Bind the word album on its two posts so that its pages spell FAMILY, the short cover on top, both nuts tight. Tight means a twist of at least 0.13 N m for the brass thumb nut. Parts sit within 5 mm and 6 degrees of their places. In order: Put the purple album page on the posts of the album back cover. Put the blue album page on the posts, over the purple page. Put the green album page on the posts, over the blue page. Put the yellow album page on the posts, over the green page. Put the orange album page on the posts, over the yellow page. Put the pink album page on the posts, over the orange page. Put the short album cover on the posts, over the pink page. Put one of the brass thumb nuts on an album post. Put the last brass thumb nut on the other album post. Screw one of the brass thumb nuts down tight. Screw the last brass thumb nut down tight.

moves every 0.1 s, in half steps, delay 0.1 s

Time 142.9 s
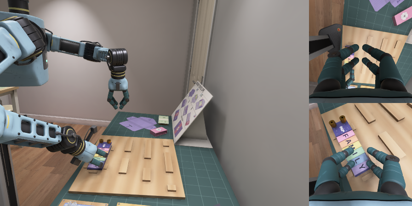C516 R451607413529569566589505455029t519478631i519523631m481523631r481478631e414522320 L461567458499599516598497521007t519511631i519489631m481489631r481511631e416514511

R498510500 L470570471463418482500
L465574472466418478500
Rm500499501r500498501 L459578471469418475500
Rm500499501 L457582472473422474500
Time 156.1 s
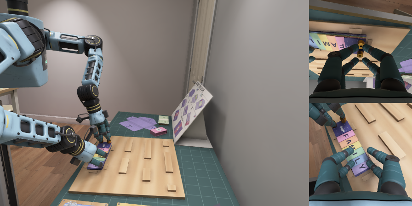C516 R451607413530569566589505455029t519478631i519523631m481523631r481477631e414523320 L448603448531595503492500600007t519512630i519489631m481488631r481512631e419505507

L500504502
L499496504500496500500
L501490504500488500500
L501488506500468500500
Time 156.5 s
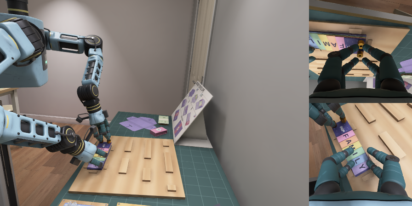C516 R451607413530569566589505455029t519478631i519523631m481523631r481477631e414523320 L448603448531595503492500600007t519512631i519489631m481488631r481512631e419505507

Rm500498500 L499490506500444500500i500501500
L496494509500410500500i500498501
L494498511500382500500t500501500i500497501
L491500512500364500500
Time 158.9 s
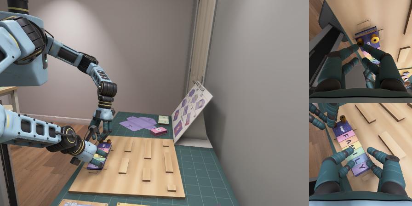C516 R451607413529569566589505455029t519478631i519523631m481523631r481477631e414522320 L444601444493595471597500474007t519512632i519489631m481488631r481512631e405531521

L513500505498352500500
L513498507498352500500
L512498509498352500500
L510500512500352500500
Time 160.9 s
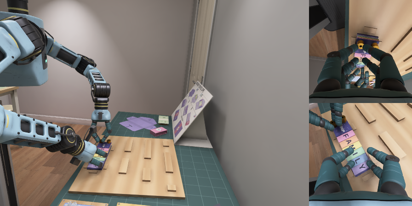C516 R450607413530569566589505455029t519478631i519523631m481523631r481478631e414522320 L445603444506596471598500518008t519512631i519488631m481488631r481512631e403533523

L484504507498658502500
L485504511498658502500
Rr500502500 L489504512498658502500
L493504515499656504500
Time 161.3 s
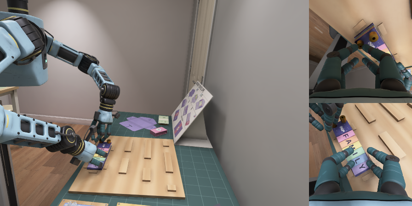C516 R451607413530569566589505455029t519478631i519523631m481522631r481478631e414522320 L442603445479596479570500429008t519511631i519487631m481488631r481512631e409529515

L494504517499656504500i500503499
Rm500498500 L498504518500658502500
L500506518500658502500t499501500
Rr500502500 L507504516500658502500i500504500
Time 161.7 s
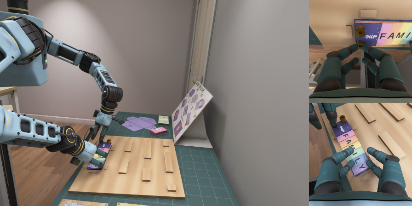C516 R451607413530569566589505455029t519478631i519523631m481522631r481477631e414522320 L441603448470595500502500400008t519511631i519487631m481488631r481512631e414526505

L509504514502656502500t500501501
L512504511502656502500
L512504509502658500500i500504499
L515506505502658500500i500504499
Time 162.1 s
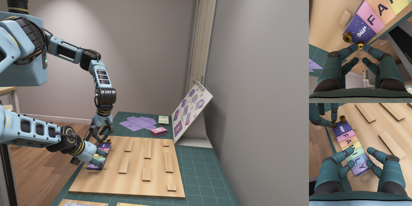C516 R451607413530569566589505455029t519478631i519523631m481522631r481477631e414522320 L442603451483595525418500443008t518512631i519487632m481488631r481512631e417522499

L516506503502658502500i500504499e506474510
L515506499502658502500e501482525
L515506497502656502500i500504499e499480534
L514506493502656500500
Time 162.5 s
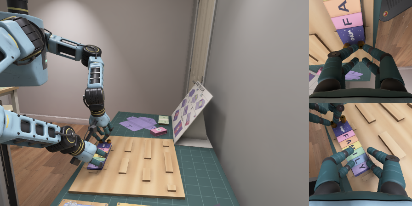C516 R451607413530569566589505455029t519478631i519523631m481522631r481478631e414522320 L445603451508595529403500526008t518512631i519488631m481488631r481512631e418517500

L510506492502650500500
Rm500499500 L506506491502624500500
L503506495500590500500t501499500i500502499
L502506498500552500500
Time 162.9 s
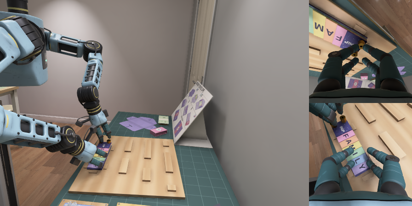C516 R450607413530569566589505455029t519478631i519523631m481523631r481478631e414522320 L448603449527595515453500588007t518513631i519489631m481488631r481512631e419511505

Rr500501500
Lt500498500
Li500502499
hold
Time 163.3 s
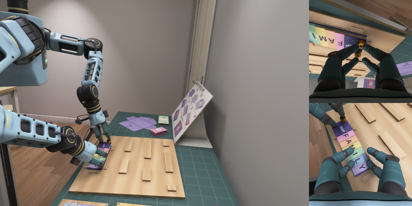C516 R450607413530569566589505455029t519478631i519523631m481523631r481478631e414522320 L448603449530595508474500597007t519512631i519489631m481488631r481512631e418509507

hold
L500496502500498500500i500502499
L500490502500490500500t500499499
Rm500498501 L499488506500468500500
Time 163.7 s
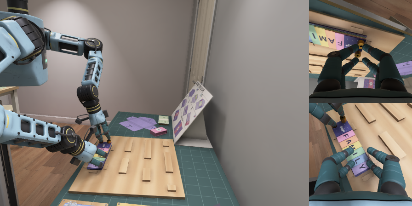C516 R451607413530569566589505455029t519478631i519523631m481523631r481478631e414522320 L448603449530595508474500596006t519511631i519489631m481488631r481512631e418509507

L496490507500444500500i500499500
Rr500501500 L494494511500410500500t500501500i500498501
L492498510500382500500
L490500510500364500500t500501501
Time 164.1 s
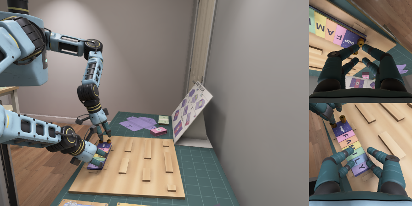C516 R451607413530569566589505455029t519478631i519523631m481522631r481477631e414522320 L448601450525595518443500582005t519511630i519489631m481488631r481512631e419510505

L486500509500356498500
Rm500499500 L482500506500354498500
L483500504500352500500e491546484
L482500500500352500500e490546490
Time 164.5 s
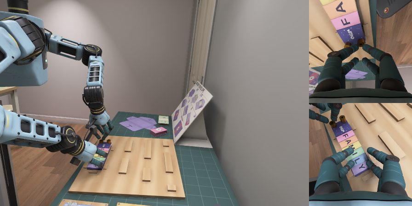C516 R451607413530569566589505455029t519478631i519523631m481522631r481477631e414522320 L445601452505595530401500516007t519512631i519488631m481488631r481512631e418516501

Rm500500501r500502500 L482500498500352500500
L485500495502354500500
L487500493502354500500
L490500490500354500500
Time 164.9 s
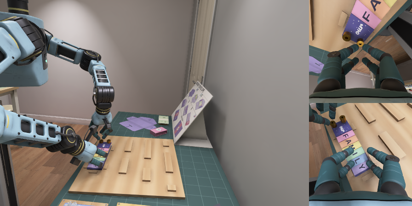C516 R451607413530569566589505455029t519478631i519523631m481522631r481477631e414522320 L442601451481595524422500438007t519512631i519488631m481488631r481512631e417523500

L490500488500354500500
L495502487500352500500
L497502485500352500500
L501500486500352500500
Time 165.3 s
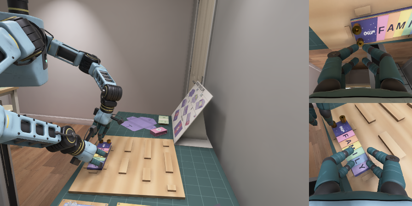C516 R451607413530569566589505455029t519478631i519523631m481522631r481477631e414522320 L440601449470595505483500402007t519512631i519488631m481488631r481512631e414527505

Rm500500501 L503500486500354500500
L509498488500352500500
L510500490500352502500e457528556
Rm500501501 L512500490498352502500e454530551
